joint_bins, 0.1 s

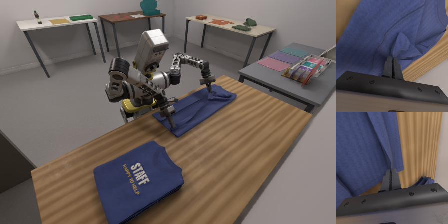R joints 145 0 -121 129 -102 52 32, 364 19 837, 63 11 -77, 76 14 64, 4. L joints 86 144 -72 139 101 -68 -55, 206 464 849, 49 8 -87, 67 60 44, 3. Torso joints 211. Base. Camera 925 -373 1540, -64 40 -65, 51 86 2

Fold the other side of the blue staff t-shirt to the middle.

128 131 129 124 137 127 117 2 126 120 136 128 125 119 135 3 127 128 128 128
